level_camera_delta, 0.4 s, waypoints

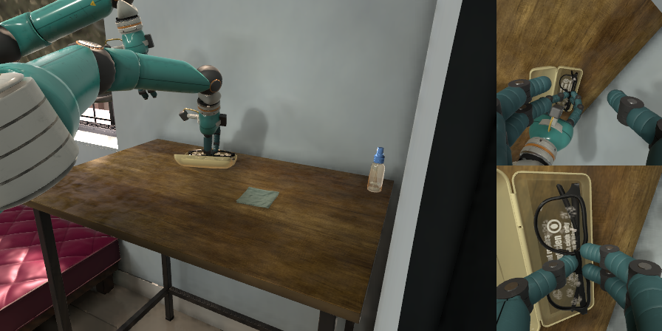R -101 294 949, -2 90 43, 11 -43 90, 2, tips 0 -10 145, 12 9 146, -12 10 147. L -258 115 924, 20 96 20, -9 -19 98, 54, tips 0 37 145, 12 -35 146, -12 -35 146. Camera 323, 1 34 94, 100 -3 0

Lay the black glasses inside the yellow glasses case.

R500500500500500500503t500498500i500503500m500503500 L500500500500500500501t500500500i500500500m500500500
